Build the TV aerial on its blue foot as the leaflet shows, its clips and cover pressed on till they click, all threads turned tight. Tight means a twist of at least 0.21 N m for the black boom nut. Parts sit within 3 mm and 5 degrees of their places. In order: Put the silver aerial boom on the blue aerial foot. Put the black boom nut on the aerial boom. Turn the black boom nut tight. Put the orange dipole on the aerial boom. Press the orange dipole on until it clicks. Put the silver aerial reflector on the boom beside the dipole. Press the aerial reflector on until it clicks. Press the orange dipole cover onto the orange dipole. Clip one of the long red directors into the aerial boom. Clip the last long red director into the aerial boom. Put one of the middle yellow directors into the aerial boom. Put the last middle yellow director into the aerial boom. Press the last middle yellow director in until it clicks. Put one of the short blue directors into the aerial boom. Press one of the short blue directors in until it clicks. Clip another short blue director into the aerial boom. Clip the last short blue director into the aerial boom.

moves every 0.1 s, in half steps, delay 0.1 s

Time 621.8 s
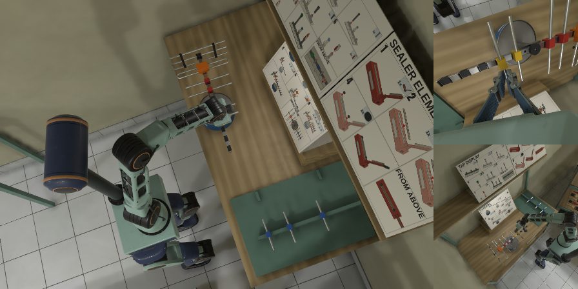C571 R469897416509595530474473593006e408784345

hold
R500504498
hold
R500502500
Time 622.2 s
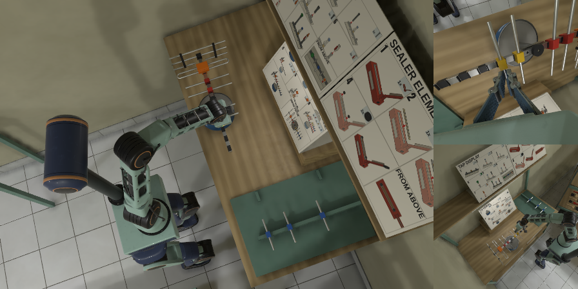C571 R469899416509595530474473593006e408784346

R500502500500500500524
hold
hold
hold
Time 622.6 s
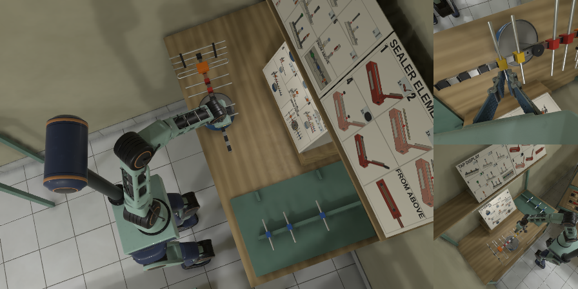C571 R469899416509595530474473593019e408784346

hold
hold
R500500500498500500500
R500498500494500496500
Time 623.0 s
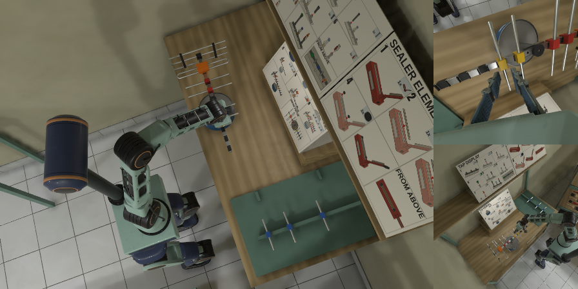C571 R469899416509595530474474593031e408784346

R500498502491500491500
R498496502483502485500
R498494502477502481500
R496492504475502480500
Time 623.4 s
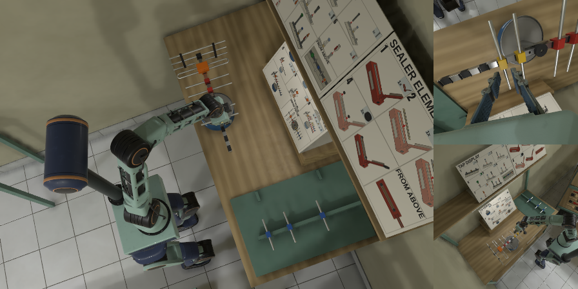C571 R469898416519596519473487595031e403784349

R494494502477502483500
R484496497485502487500
R470496494492502494500
R465498490
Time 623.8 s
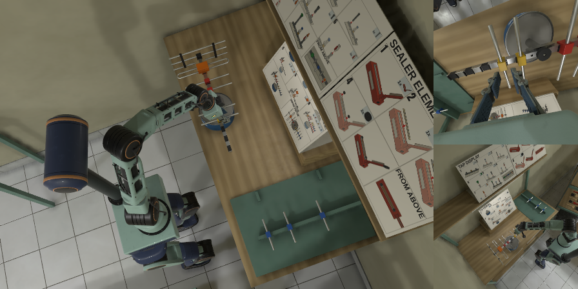C571 R465897416528596507473500596031e397785352

R468500492
R482500495500500500500
hold
hold
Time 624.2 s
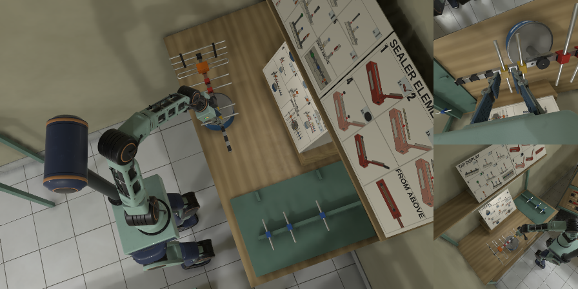C571 R461897415528596507474501596031e396784349

hold
R498500500500500500470
hold
R500500500
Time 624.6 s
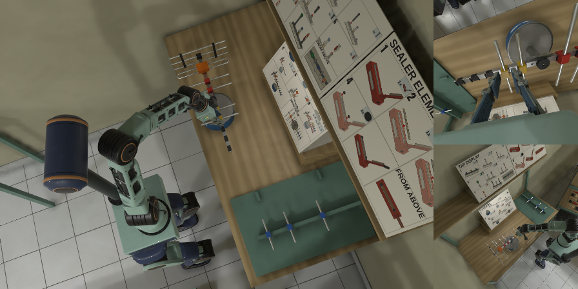C571 R461897415528596507474501596023e396784349

hold
hold
hold
R500504500
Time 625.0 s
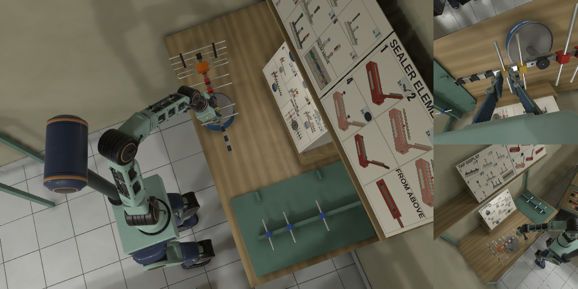C571 R461897415528596507474501596017e396784349

R500510500
R498518500
R498524500
R500526500
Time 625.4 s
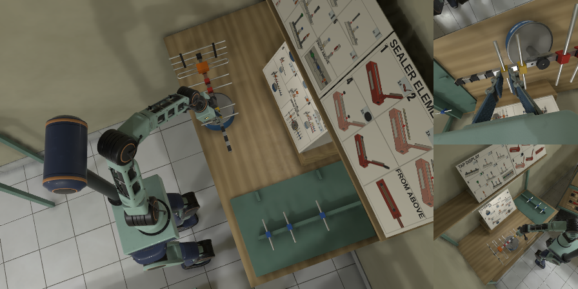C571 R461897415529595508474500596017e395784350

R500526500
R500520500
R500510500
R500502500
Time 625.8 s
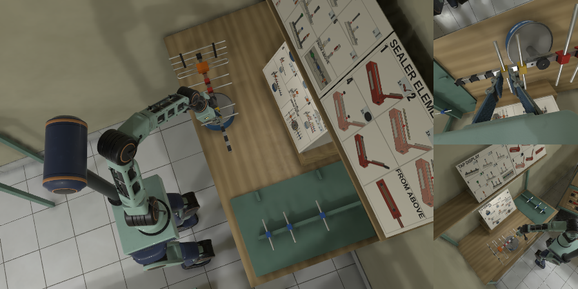C571 R461897415529596507474501596017e395784350

R500496500
R500494500
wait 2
R500494500500500500514
hold
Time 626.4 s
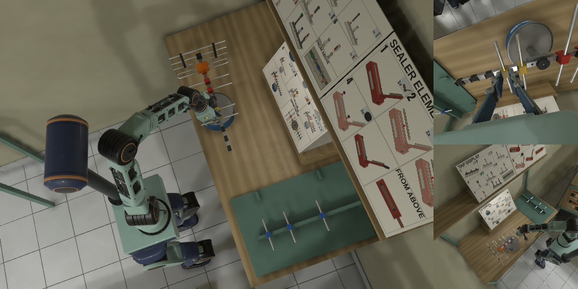C571 R461897415529596507474501596017e395784349

hold
hold
R496494500
R492480498500500502500
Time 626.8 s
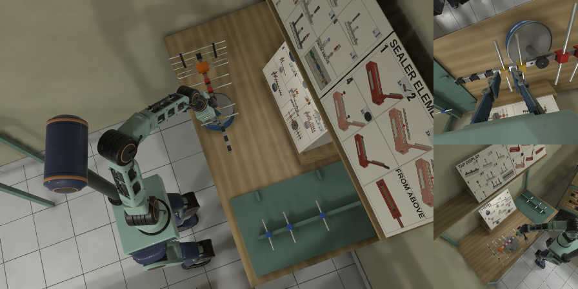C571 R461896415529596507474501596031e395783349

R493470488
R497472478502502500500
R504476462502506502500
R513482445500514504500
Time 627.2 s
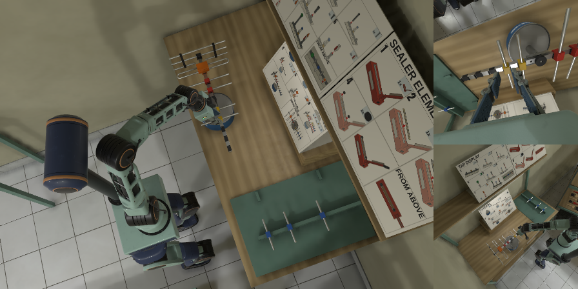C571 R460890411528596508475499597031e395781341

R525490427500522504500
R532498412500526504500
R534502404500532506500
R536506404500536506500
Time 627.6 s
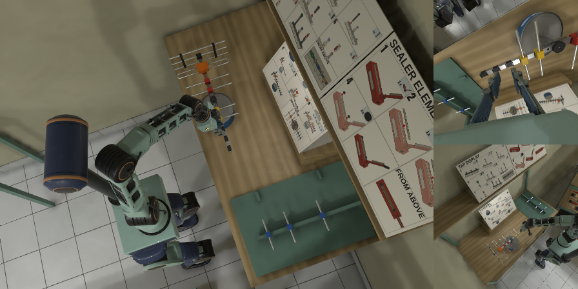C571 R466888394526596504492498600031e397778332

R538510404500538506500
R538514402500540506500
R538514404500542504500
R538516402498546504500
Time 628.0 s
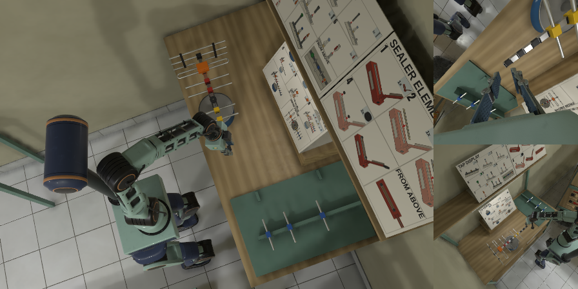C571 R474891373522598498521498598031e399778327

R538518404498546504500e509504519
R540520406498546502500
R540522406496546502500
R540522406496544500500
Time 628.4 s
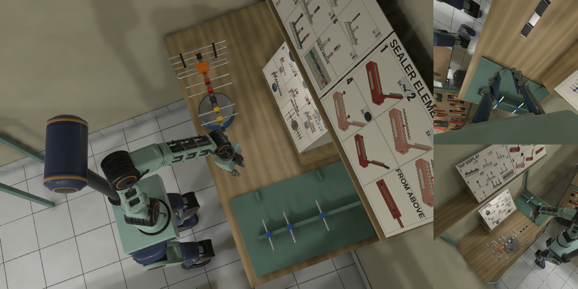C571 R482895353517598490553499585031e402779332

R540524404496544500500
R540526404496544498500
R540526406494542498500
R540528408494540498500
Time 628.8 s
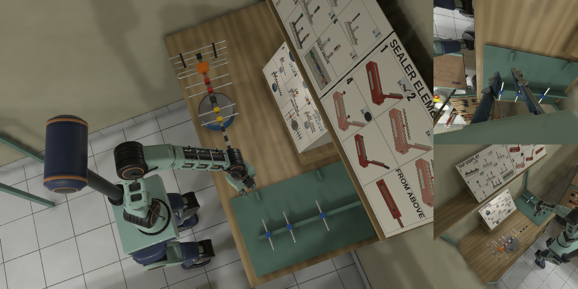C571 R491900332512598483578501563031e411783341

R540530408494536496500
R540532406494534496500
R537534414494530496500
R535538420496526496500
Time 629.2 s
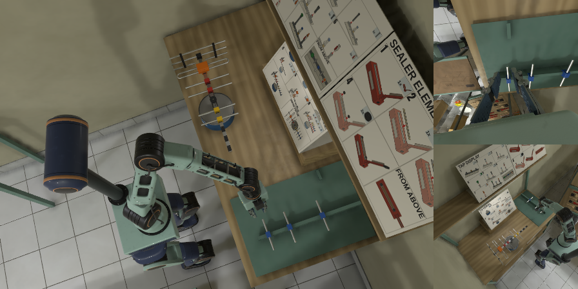C571 R500907312508597476592502539031e426790346

R526536437496518496500
R517532459
R509520481
R504508494
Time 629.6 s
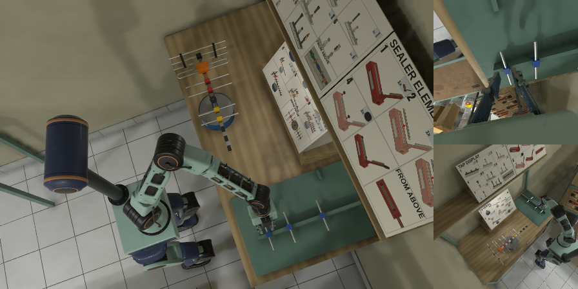C571 R505914300507596473596501529031e435794346

hold
hold
hold
R502508492
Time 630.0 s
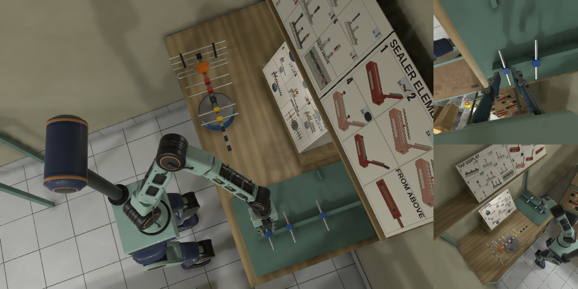C571 R505915300508596473596500529031e435794346

R505518484
R505530482
R505534486
R503530490
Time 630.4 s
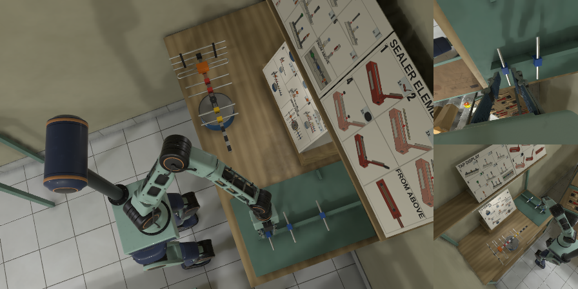C571 R506920297507596473596501529031e440797345

R502522494
R500512496
hold
hold
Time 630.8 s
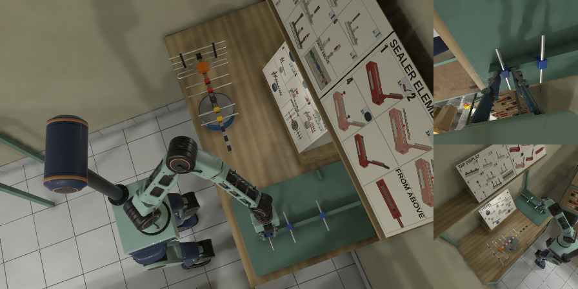C571 R506924295508596473596501529031e442799345

hold
R500500500500500500469
hold
hold
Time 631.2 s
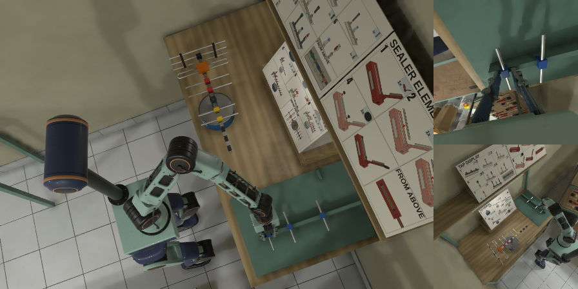C571 R506924296508596473596500529022e442798345

hold
hold
hold
R500490500
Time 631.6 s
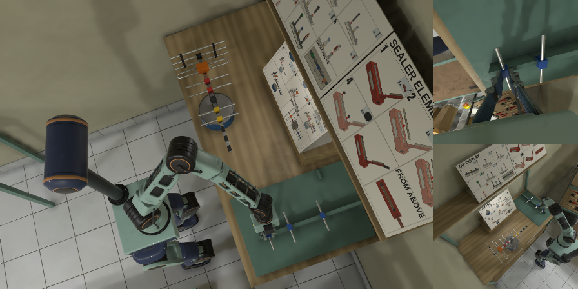C571 R506924295508596473596501529017e442798345

R500474502
R498460508500498500500
R491456519500494500500
R484454539500488500500
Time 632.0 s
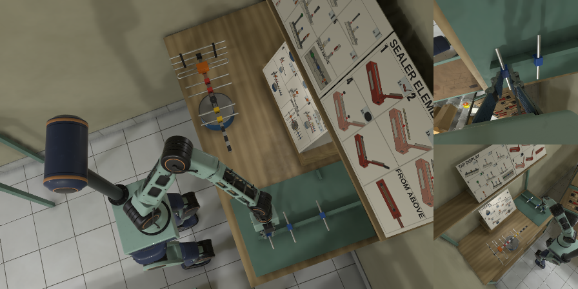C571 R506916298509596474595500531017e436795345

R476452559498480502500e437470512
R471452574498474502500e425468509
R466454588500466502500e418464497
R464458592500462502500
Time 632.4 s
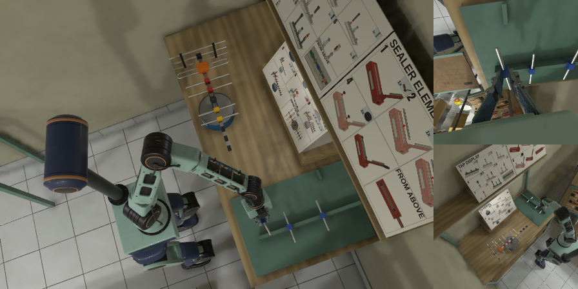C571 R500906313514596475587500549017e420787345

R464464594500460502500
R462466598500456502500
R462468598502454502500
R462468598502452502500
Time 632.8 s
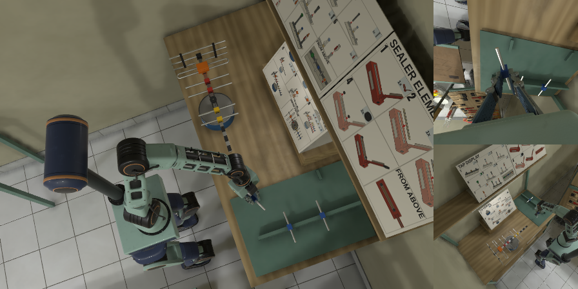C571 R491898334520596481566501575017e405781337

R464470600502452500500
R462474602502450500500
R462476600500450502500
R462476600500452502500
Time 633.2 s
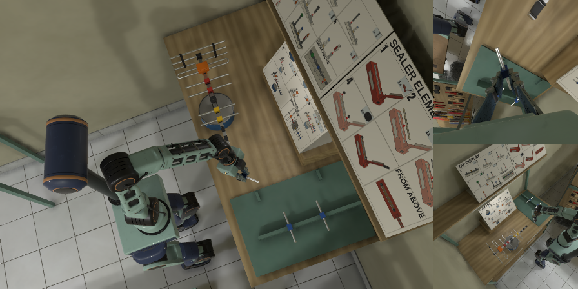C571 R483892356526596489535501594017e399778327

R462476602502454502500
R462480602502454500500
R462482600502456500500
R462486600502460502500
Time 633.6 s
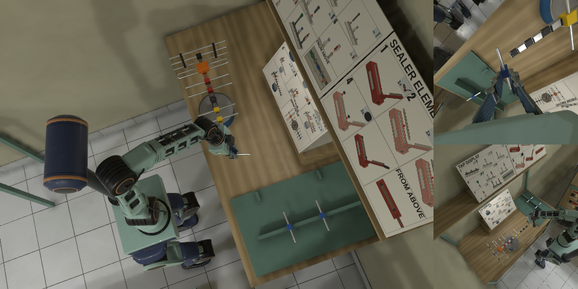C571 R474887378528596499501501600017e398778326

R459488604502462502500
R464496596500468500500
R469504584502476500500
R476510563502484500500e490508539
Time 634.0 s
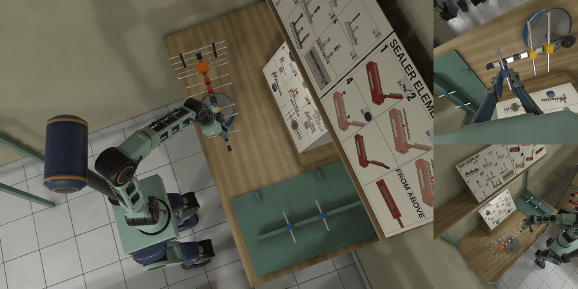C571 R466886399526596505477501597017e396779335

R486516539
R493514520
R498508506
hold
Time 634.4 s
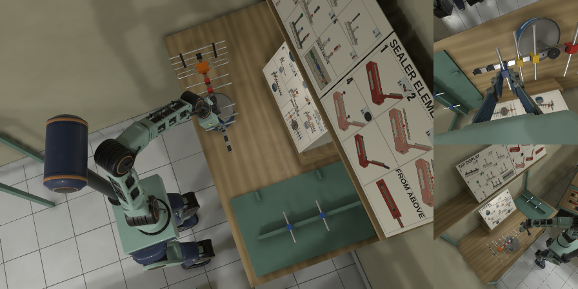C571 R464889404526596506474501597017e395780340

hold
hold
R504510500
R508522500500498502500
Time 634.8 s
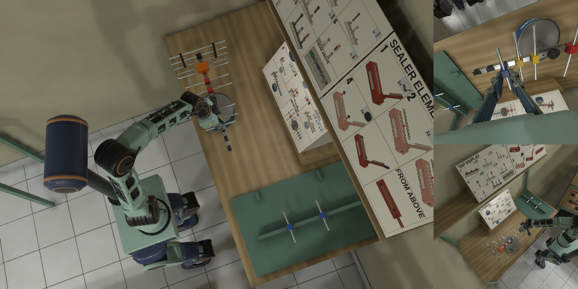C571 R464890404526596507474500597017e395780340

R508528500
R504526500
R500522500
R500518500
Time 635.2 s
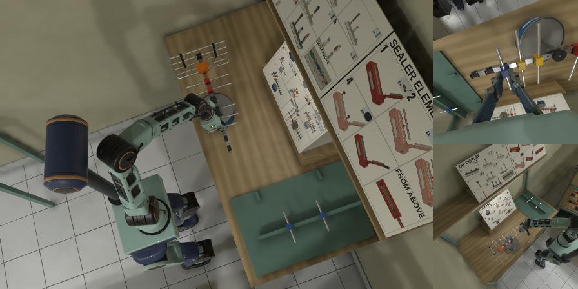C571 R465895404525597507473500596017e396782344

R500510500
R500504500
hold
hold
R500500500500500500514
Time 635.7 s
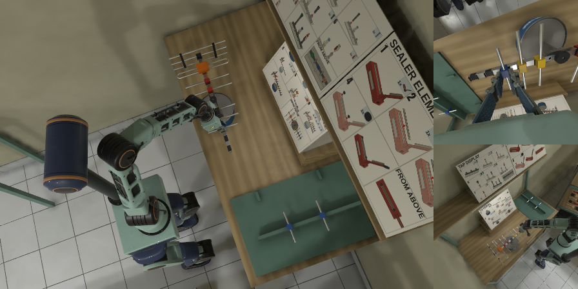C571 R465897404525597507473500596017e396782345

hold
hold
hold
hold
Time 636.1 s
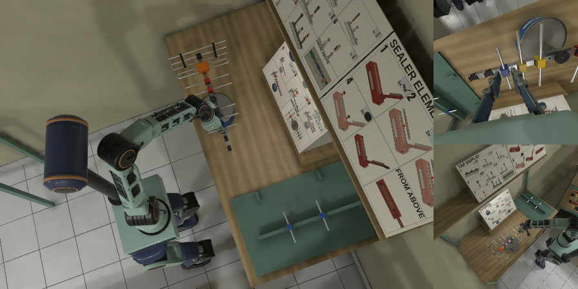C571 R465897404525596507473500596031e396782345

R496498500
R494496498
R494498498
hold
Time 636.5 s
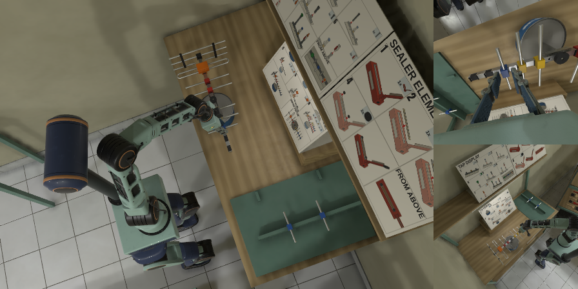C571 R464896404525596507473500596031e396782344

hold
hold
R500498500500500500469
hold
hold
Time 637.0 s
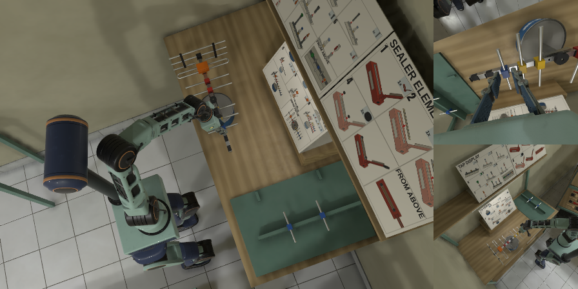C571 R464896404525596507473500596029e396782344

hold
hold
hold
R500502500
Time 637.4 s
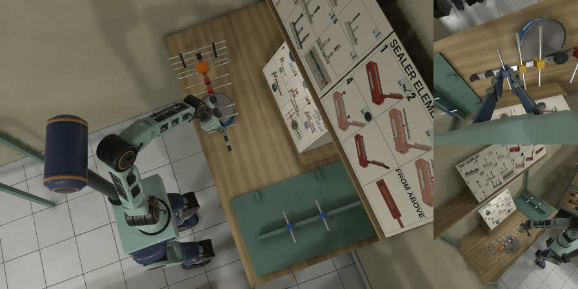C571 R464896404525596507473500596017e396782344

R500508500500502500500
R500514500
R500522500
R500526500498500500500
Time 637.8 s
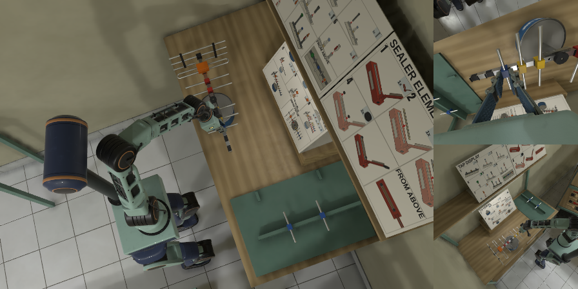C571 R464896404526596507474500597017e396782345

R500526500
R500524500
R500516500
R500504500
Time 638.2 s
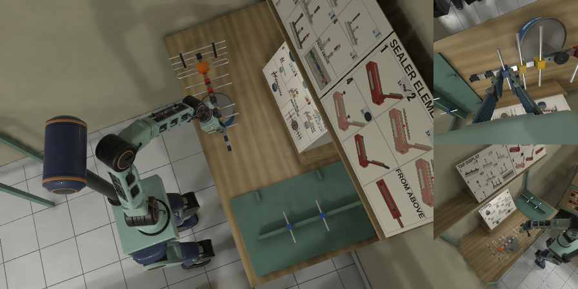C571 R464897404527596507474500597017e395782345

R500500500
R500496500
hold
R500494500
hold
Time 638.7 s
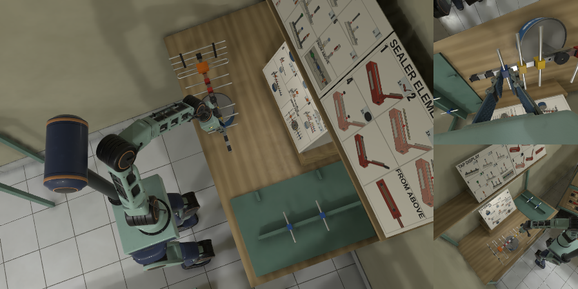C571 R464897404526596506474501597017e395782344

hold
R500494500500500502514
hold
hold
hold
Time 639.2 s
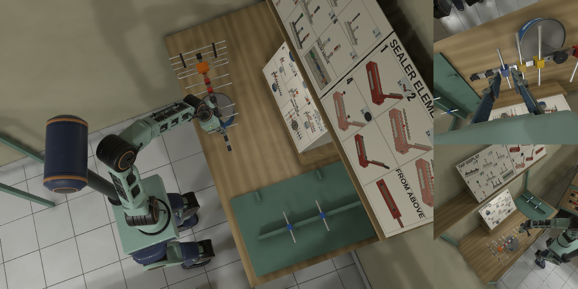C571 R464896404525596507474500597031e396782344

R498494500
R494480498
R497470490
R503468476500504502500
